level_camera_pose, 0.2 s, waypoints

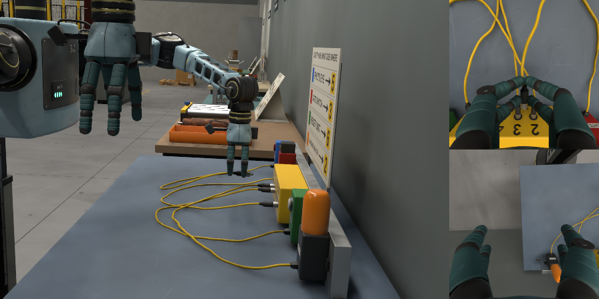R -155 111 704, 0 100 0, 6 0 100, 112, tips 19 -66 131, 19 66 131, -19 66 131, -19 -66 131. L 48 333 1288, -1 100 0, 4 0 100, 0, tips 19 8 128, 19 -6 128, -19 -11 130, -19 12 130. Base. Camera 427, 1 21 98, 100 -4 0
R461528426500600500506500600112t500500500i500500500m500500500r500500500 L512583572499600500504500600000t500500500i500500500m500500500r500500500 B500500500

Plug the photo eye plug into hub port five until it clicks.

L516584554500600500504500600000t500474483i500536470m500541467r500459467
